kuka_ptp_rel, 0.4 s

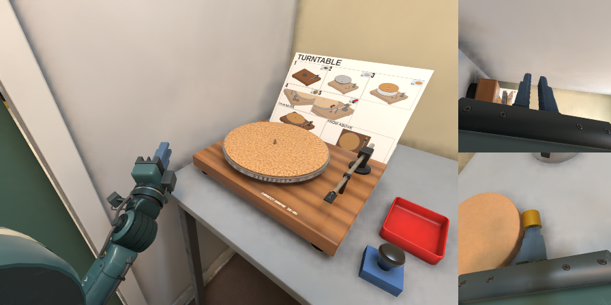R joints 81 42 -89 64 40 -88 -81, 618 -471 19, 22 -69 -69, -95 -30 -1, 0. L joints -16 18 9 133 -44 -31 -31, 453 380 115, 91 37 21, -21 -3 98, 14. Torso joints 245. Base. Head 26 34. Camera 109 39 412, 75 36 -55, 43 -90 0

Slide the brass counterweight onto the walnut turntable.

R: PTP_REL {A1 -0.23, A2 1.39, A3 0.66, A4 -5.29, A5 0.01, A6 4.88, A7 -4.60}
